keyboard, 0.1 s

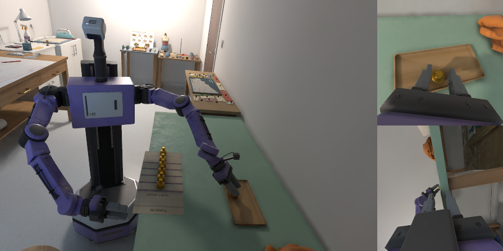R -174 713 624, 100 0 -9, 0 100 0, 30. L 279 664 751, 67 71 -22, -31 0 -95, 42. Base. Camera 715, 5 45 89, 99 -11 0

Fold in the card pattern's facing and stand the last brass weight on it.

L> x40
